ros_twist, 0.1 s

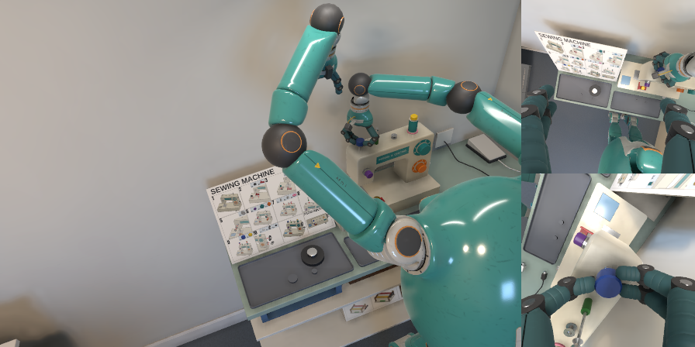R 529 38 297, 0 0 -100, 84 54 -1, 22, tips 0 -21 129, 12 16 131, -12 19 131. L 424 230 600, 27 6 -96, 14 -99 -2, 126, tips 0 75 145, 12 -74 147, -12 -74 147. Base. Camera -406 562 1136, 75 -12 -65, -30 -94 -17

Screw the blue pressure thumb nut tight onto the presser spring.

right_twist: {linear: {x: -0.007, y: 0.001, z: 0.005}, angular: {x: 0.01, y: 0.01, z: -2.14}}
right_gripper: {position: 0.007}
right_thumb: {thumb_x: 0.000, thumb_y: 0.010, thumb_z: -0.004}
right_index: {index_x: 0.000, index_y: 0.000, index_z: 0.000}
right_middle: {middle_x: 0.000, middle_y: 0.000, middle_z: 0.000}
left_twist: {linear: {x: 0.000, y: 0.000, z: 0.000}, angular: {x: 0.00, y: 0.00, z: 0.00}}
left_gripper: {position: 0.126}
left_thumb: {thumb_x: 0.000, thumb_y: 0.000, thumb_z: 0.000}
left_index: {index_x: 0.000, index_y: 0.000, index_z: 0.000}
left_middle: {middle_x: 0.000, middle_y: 0.000, middle_z: 0.000}
cmd_vel: {linear: {x: 0.000, y: 0.000}, angular: {z: 0.00}}
